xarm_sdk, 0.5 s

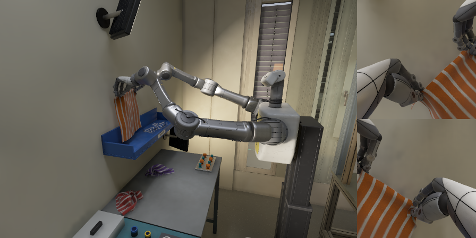R 904 33 657, 55 10 -83, 82 15 56, 0, tips 19 51 133, 24 66 135, 6 59 136, -11 58 132. L 902 211 658, 56 -7 -83, -82 11 -56, 0, tips 17 -44 135, 28 -53 136, 6 -53 135, -11 -51 132. Base. Camera 216 1178 831, 31 -91 -28, -95 -32 -1
right.set_servo_cartesian([904.4, 33.0, 656.9, 146.1, 0.3, 100.4])
right.set_gripper_position(0)
right.move_thumb(18.7, 51.2, 133.0)
right.move_index(24.3, 66.2, 134.7)
right.move_middle(6.5, 59.1, 135.8)
right.move_ring(-11.4, 57.6, 131.6)
left.set_servo_cartesian([901.8, 210.6, 658.5, -145.8, 0.1, -97.6])
left.set_gripper_position(0)
left.move_thumb(17.4, -43.8, 134.9)
left.move_index(27.9, -53.4, 135.5)
left.move_middle(5.9, -52.7, 135.1)
left.move_ring(-11.3, -51.4, 131.7)
base.move(0.0, 0.0, 0.0)

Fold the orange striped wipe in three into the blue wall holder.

right.set_servo_cartesian([904.5, 32.7, 657.0, 146.1, 0.3, 100.3])
right.move_thumb(19.8, 68.4, 125.2)
right.move_index(23.7, 57.9, 132.0)
right.move_middle(5.7, 51.2, 132.7)
left.set_servo_cartesian([901.7, 211.0, 658.5, -145.8, 0.1, -97.7])
left.set_gripper_position(3)
left.move_thumb(19.8, -67.4, 125.3)
left.move_index(21.6, -39.9, 129.8)
left.move_middle(5.6, -46.3, 131.8)
base.move(0.1, 0.0, 0.0)
